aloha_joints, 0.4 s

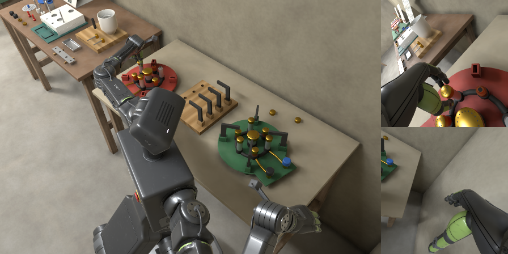R joints 63 107 -22 133 -76 82 -145, 297 -359 1155, 1 0 -100, 100 -1 1, 96, tips 15 -12 123, 21 106 124, 4 106 125, -13 107 122, -28 104 102. L joints 93 105 -99 62 62 -62 60, 198 847 940, 4 0 -100, 5 -100 0, 34, tips 14 -22 124, 24 -71 126, 6 -71 125, -10 -42 57, -22 -42 52. Torso joints 408. Base. Camera -84 -631 2082, 23 61 -76, 91 -41 -6
[1.622, 1.824, -1.720, 1.087, 1.076, -1.075, 1.055, 0.36, 0.014, -0.022, 0.124, 0.024, -0.071, 0.126, 0.006, -0.071, 0.125, -0.010, -0.042, 0.057, -0.022, -0.042, 0.052, 1.093, 1.870, -0.393, 2.316, -1.329, 1.438, -2.523, 1.00, 0.015, -0.012, 0.123, 0.021, 0.106, 0.124, 0.004, 0.106, 0.125, -0.013, 0.107, 0.122, -0.028, 0.104, 0.102, 0.408, 0.000, 0.000, 0.000]

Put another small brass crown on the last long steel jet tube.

[1.622, 1.823, -1.708, 1.084, 1.074, -1.083, 1.047, 0.37, 0.015, -0.022, 0.124, 0.024, -0.072, 0.126, 0.006, -0.072, 0.125, -0.010, -0.040, 0.064, -0.022, -0.040, 0.058, 1.093, 1.870, -0.393, 2.316, -1.328, 1.438, -2.524, 1.00, 0.015, -0.012, 0.123, 0.021, 0.106, 0.124, 0.004, 0.106, 0.125, -0.013, 0.107, 0.122, -0.028, 0.104, 0.102, 0.408, 0.000, 0.000, 0.000]
